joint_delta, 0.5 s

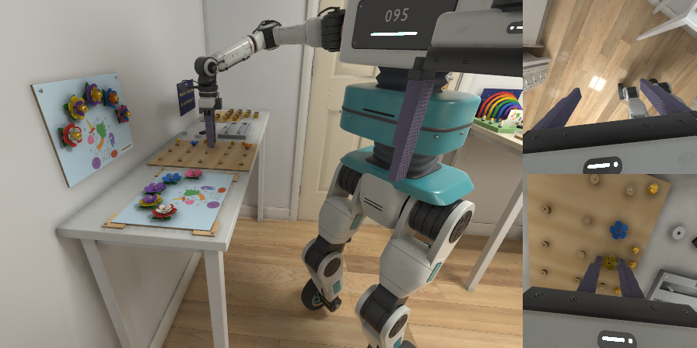R joints 78 89 -97 101 -94 71 -136, 353 -508 30, 0 0 -100, -52 -85 0, 35. L joints -34 128 38 119 116 -73 48, 385 275 217, 0 0 -100, 0 -100 0, 128. Torso joints 372. Base. Camera 686 353 352, -49 -75 -45, -84 54 2

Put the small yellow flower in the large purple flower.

R506505508506502514499494 B500500500
